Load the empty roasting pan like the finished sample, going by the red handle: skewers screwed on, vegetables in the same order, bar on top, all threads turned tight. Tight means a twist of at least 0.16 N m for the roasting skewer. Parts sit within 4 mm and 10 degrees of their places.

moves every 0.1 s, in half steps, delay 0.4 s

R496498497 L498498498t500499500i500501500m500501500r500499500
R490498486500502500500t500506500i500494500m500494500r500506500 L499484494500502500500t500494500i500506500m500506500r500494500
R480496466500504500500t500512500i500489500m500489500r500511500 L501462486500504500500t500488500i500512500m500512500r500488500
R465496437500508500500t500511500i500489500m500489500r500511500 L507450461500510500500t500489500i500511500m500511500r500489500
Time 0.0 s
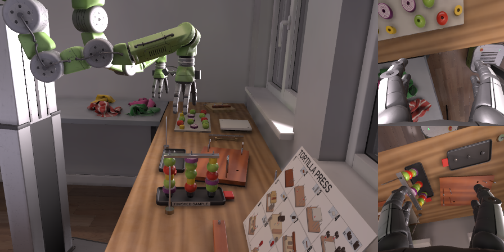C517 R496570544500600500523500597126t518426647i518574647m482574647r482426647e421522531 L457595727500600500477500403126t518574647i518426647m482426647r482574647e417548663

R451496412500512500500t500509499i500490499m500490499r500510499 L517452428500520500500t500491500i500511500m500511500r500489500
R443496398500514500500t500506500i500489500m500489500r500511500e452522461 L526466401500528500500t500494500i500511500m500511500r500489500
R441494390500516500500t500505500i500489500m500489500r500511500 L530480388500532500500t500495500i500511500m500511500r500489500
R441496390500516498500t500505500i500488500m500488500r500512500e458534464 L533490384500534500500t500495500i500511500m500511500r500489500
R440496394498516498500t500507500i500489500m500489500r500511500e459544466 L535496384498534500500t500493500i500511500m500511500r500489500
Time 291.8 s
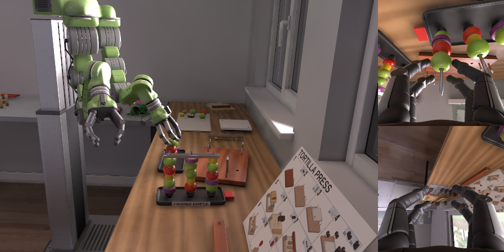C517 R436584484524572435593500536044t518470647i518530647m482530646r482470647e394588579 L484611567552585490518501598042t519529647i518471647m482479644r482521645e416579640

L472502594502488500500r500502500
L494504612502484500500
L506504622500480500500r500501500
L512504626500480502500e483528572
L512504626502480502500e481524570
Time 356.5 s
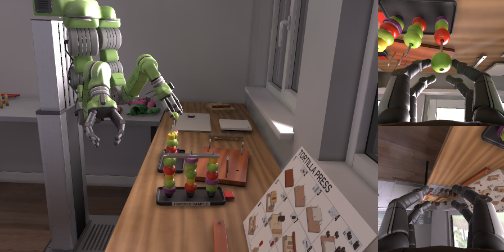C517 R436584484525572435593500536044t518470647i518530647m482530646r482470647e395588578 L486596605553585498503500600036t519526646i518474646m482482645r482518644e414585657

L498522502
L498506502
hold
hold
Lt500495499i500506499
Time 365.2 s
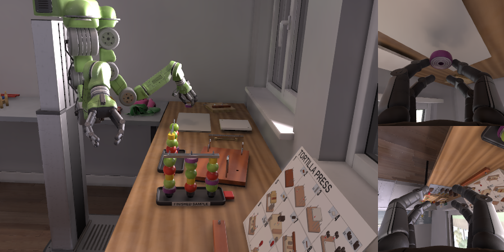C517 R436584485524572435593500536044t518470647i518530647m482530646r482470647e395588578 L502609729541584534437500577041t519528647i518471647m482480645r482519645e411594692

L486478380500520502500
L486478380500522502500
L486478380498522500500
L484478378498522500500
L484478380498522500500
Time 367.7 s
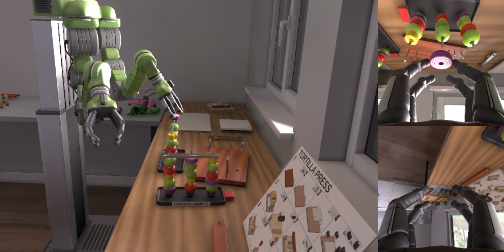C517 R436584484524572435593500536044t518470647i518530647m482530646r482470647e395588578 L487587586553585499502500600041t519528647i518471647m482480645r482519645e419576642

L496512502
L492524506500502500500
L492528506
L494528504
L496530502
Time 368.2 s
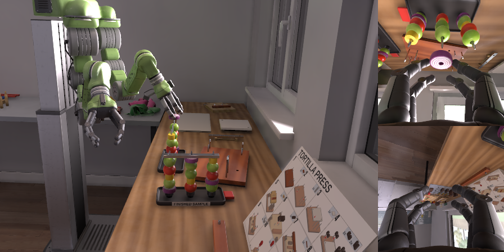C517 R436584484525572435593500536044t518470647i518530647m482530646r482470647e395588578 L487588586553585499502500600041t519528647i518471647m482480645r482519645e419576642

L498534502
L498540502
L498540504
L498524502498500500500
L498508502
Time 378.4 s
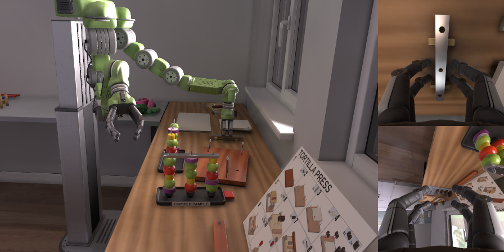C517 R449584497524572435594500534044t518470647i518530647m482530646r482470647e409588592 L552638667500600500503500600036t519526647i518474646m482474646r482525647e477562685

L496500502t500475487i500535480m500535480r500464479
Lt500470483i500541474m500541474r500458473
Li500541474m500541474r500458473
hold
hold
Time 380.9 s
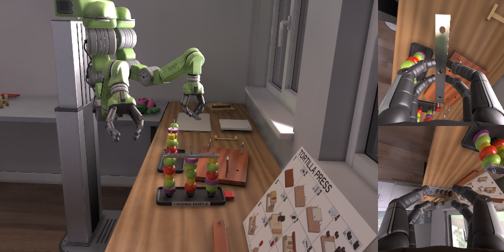C517 R449584497524572435594500534044t518470647i518530647m482530646r482470647e409588592 L497593610500600500599500514015t519515645i518484645m482484645r482515645e447559663

L432496432498502502500
L450498452
L469498473498500500500
L486498491
hold
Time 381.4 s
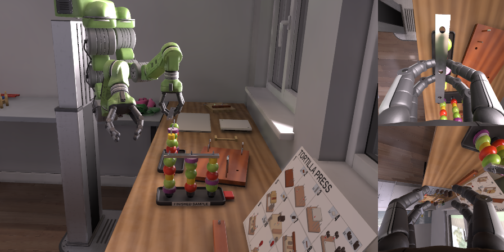C517 R449584497524572435594500534044t518470647i518530647m482530646r482470647e409588592 L476590589500600500600500497015t519515645i518484645m482484645r482515645e439554652

hold
hold
L514502501
L528506501e516496493
L536508501e520492493
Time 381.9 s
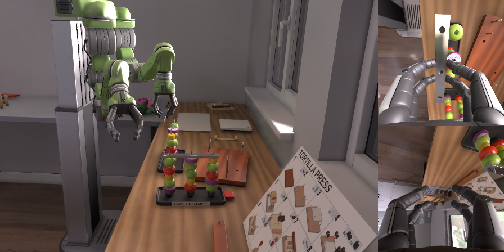C517 R449584498524572435594500534044t518470647i518530647m482530646r482470647e409588592 L473590587500600500600500497015t519515645i518484645m482484645r482515645e438555649

L536512501e520492493
L526518503e514498497
L514520503e506504502
L504514502e502504500
Le500500498
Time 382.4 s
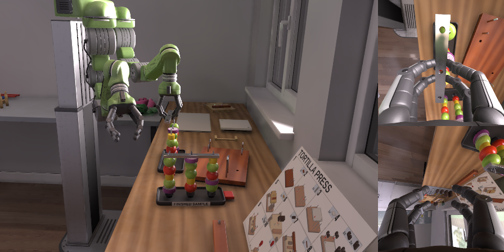C517 R449584497524572435594500534044t518470647i518530647m482530646r482470647e409588592 L481592586499600500600501497015t519515645i518484645m482484645r482515645e442554648

hold
hold
L498504504
L498512504
L498516504
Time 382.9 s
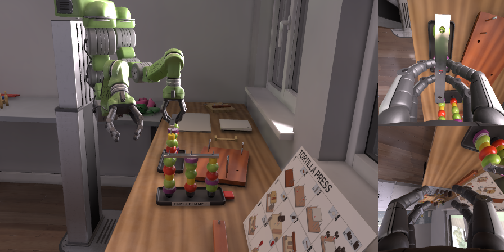C517 R449584497524572435594500534044t518470647i518530647m482530646r482470647e409588592 L483595586500600500600500497015t519515645i518484645m482484645r482515645e442554649

L496514502
L496506502
hold
hold
L498506502
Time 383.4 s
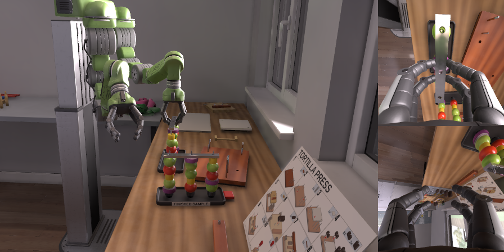C517 R449584497524572435594500534044t518470647i518530647m482530646r482470647e409588592 L483599586500600500600500497015t519515645i518484645m482484645r482515645e442556649

L498516502
L498518502
L498514502
hold
L498500504
hold
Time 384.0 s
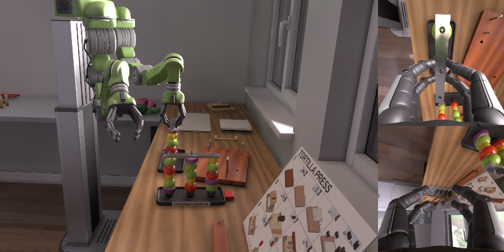C517 R449584497524572435594500534044t518470647i518530647m482530646r482470647e409588592 L483601586500600500600500497015t519515645i518484645m482484645r482515645e442558649

hold
L498500502t500478489i500533482m500533482r500468482
L498502502t500492497i500512496m500513496r500488496
L498502502t500501500i500500501m500500501r500500501
Lt500501500i500499500m500499500r500501500
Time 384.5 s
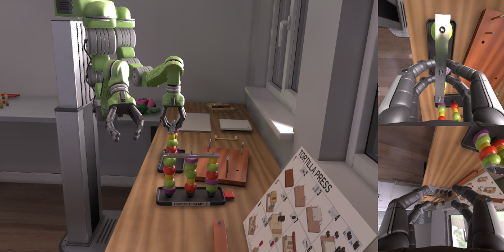C517 R449584497524572435594500534044t518470647i518530647m482530646r482470647e409588592 L483603586500600500600500497015t519515645i518484645m482484645r482515645e442559650

Lt500501499i500499499m500499499r500501499
Lt500501499i500498499m500498499r500501499
Lt500505500i500494500m500495500r500506500
L498500504500498498500t500514501i500486501m500487501r500515500
L501494516496488498500t500517502i500478501m500478501r500518501
L503490530492474500500t500514501i500478500r500515500
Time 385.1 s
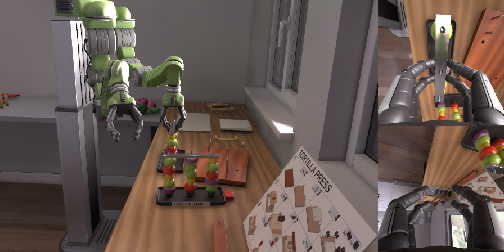C517 R449584497524572435594500534044t518470647i518530647m482530646r482470647e409588592 L483603586500600500600500497021t519518645i518482645m482481646r482518646e442559649

L510482544486458499500i500491500m500491500r500508500
L510478556484448497500i500499500m500499500
L512476564484442495500i500503501
L510474568484438493500
L510474568484436493500m500501500
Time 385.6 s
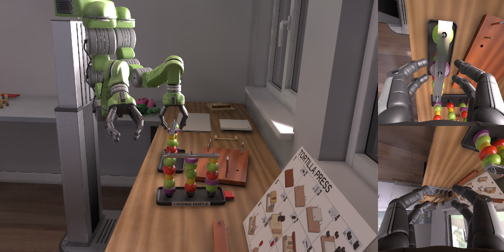C517 R449584497524572435594500534044t518470647i518530647m482530646r482470647e409588592 L484602590501600496599500511061t519536647i518460646m482461646r482536646e441563655

L510476568486438491500
L508476568488438486500
L507476570487436484500
L505476570489436484500
Re500502500 L504476568493436484500e467504533
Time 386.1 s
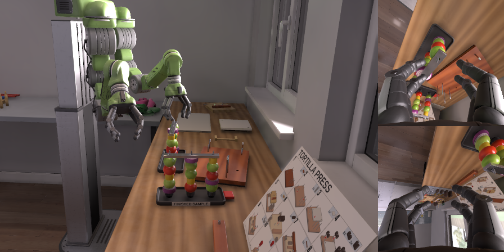C517 R449584497524572435594500534044t518470647i518530647m482530646r482470647e409588592 L488595609515597482575500567060t519538647i518462647m482462646r482538646e435574670

L504476566495436482500e467498529
L502478566497438480500
L502480562499440482500
L502480556501444484500
L502484544502458488500
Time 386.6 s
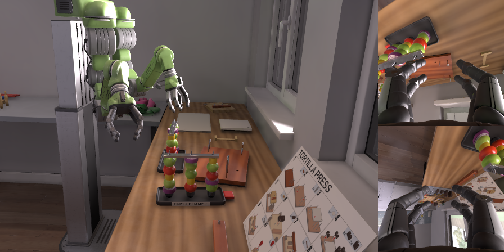C517 R449584497524572435594500534044t518470647i518530647m482530646r482470647e409588592 L490589625537592488530501595060t519538647i518462647m482462646r482538646e426578680

L499490532502470490500
L499494518502484494500
hold
hold
hold
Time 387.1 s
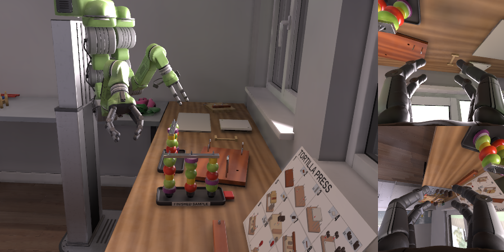C517 R449584497524572435594500534044t518470647i518530647m482530646r482470647e409588592 L491584641552585509480501598060t519538647i518462647m482462646r482538646e422578683

hold
hold
hold
hold
hold
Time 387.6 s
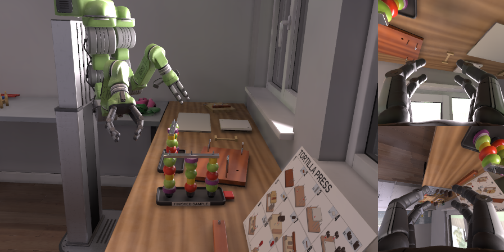C517 R449584497524572435594500534044t518470647i518530647m482530646r482470647e409588592 L491583641552585511478501598060t519538647i518462647m482462646r482538646e422577683

hold
hold
hold
hold
hold
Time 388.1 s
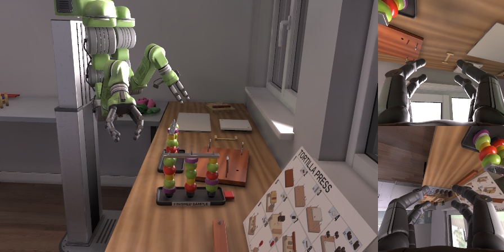C517 R449584497524572435594500534044t518470647i518530647m482530646r482470647e409588592 L491583641552585511478501598060t519538647i518462647m482462646r482538646e422577683

done
